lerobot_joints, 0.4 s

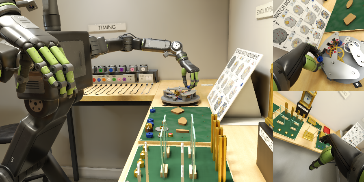R joints -16 79 58 115 86 -97 16, 349 -456 255, 0 0 -100, 100 0 0, 96, tips 15 -12 123, 21 106 124, 4 106 125, -13 107 122, -28 104 102. L joints 105 84 -113 78 121 -55 -50, 458 516 66, 0 0 -100, -84 54 0, 24, tips 16 -27 125, 25 -66 126, 6 -66 125, -10 -43 56, -22 -42 51. Torso joints 429. Base. Camera 684 -835 344, -36 91 -21, 93 35 -5
{"right_j1.pos": -16.0, "right_j2.pos": 79.0, "right_j3.pos": 58.3, "right_j4.pos": 115.4, "right_j5.pos": 86.2, "right_j6.pos": -97.2, "right_j7.pos": 16.2, "right_grip.pos": 100, "right_thumb_x.pos": 15.0, "right_thumb_y.pos": -12.0, "right_thumb_z.pos": 123.1, "right_index_x.pos": 21.1, "right_index_y.pos": 105.6, "right_index_z.pos": 124.2, "right_middle_x.pos": 4.0, "right_middle_y.pos": 106.3, "right_middle_z.pos": 125.3, "right_ring_x.pos": -12.5, "right_ring_y.pos": 106.7, "right_ring_z.pos": 121.6, "right_little_x.pos": -28.1, "right_little_y.pos": 104.4, "right_little_z.pos": 102.2, "left_j1.pos": 104.9, "left_j2.pos": 83.9, "left_j3.pos": -113.4, "left_j4.pos": 78.1, "left_j5.pos": 120.9, "left_j6.pos": -55.2, "left_j7.pos": -49.8, "left_grip.pos": 25, "left_thumb_x.pos": 16.2, "left_thumb_y.pos": -27.0, "left_thumb_z.pos": 124.7, "left_index_x.pos": 24.7, "left_index_y.pos": -65.9, "left_index_z.pos": 126.2, "left_middle_x.pos": 5.7, "left_middle_y.pos": -65.6, "left_middle_z.pos": 125.5, "left_ring_x.pos": -10.1, "left_ring_y.pos": -43.0, "left_ring_z.pos": 55.9, "left_little_x.pos": -21.8, "left_little_y.pos": -41.6, "left_little_z.pos": 50.8, "t1.pos": 429.3, "forward.pos": 0.0, "left.pos": 0.0, "turn_left.pos": 0.0}

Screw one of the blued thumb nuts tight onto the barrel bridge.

{"right_j1.pos": -16.1, "right_j2.pos": 79.0, "right_j3.pos": 58.3, "right_j4.pos": 115.5, "right_j5.pos": 86.1, "right_j6.pos": -97.2, "right_j7.pos": 16.2, "right_grip.pos": 100, "right_thumb_x.pos": 14.9, "right_thumb_y.pos": -12.0, "right_thumb_z.pos": 123.1, "right_index_x.pos": 21.1, "right_index_y.pos": 105.6, "right_index_z.pos": 124.2, "right_middle_x.pos": 3.9, "right_middle_y.pos": 106.3, "right_middle_z.pos": 125.3, "right_ring_x.pos": -12.6, "right_ring_y.pos": 106.7, "right_ring_z.pos": 121.6, "right_little_x.pos": -28.2, "right_little_y.pos": 104.3, "right_little_z.pos": 102.2, "left_j1.pos": 105.6, "left_j2.pos": 89.7, "left_j3.pos": -111.7, "left_j4.pos": 95.6, "left_j5.pos": 83.1, "left_j6.pos": -47.4, "left_j7.pos": 10.6, "left_grip.pos": 26, "left_thumb_x.pos": 15.2, "left_thumb_y.pos": -27.0, "left_thumb_z.pos": 124.7, "left_index_x.pos": 23.9, "left_index_y.pos": -67.1, "left_index_z.pos": 125.2, "left_middle_x.pos": 5.7, "left_middle_y.pos": -65.3, "left_middle_z.pos": 125.3, "left_ring_x.pos": -10.0, "left_ring_y.pos": -39.3, "left_ring_z.pos": 60.5, "left_little_x.pos": -21.1, "left_little_y.pos": -39.9, "left_little_z.pos": 55.3, "t1.pos": 429.3, "forward.pos": -0.1, "left.pos": 0.0, "turn_left.pos": 0.0}
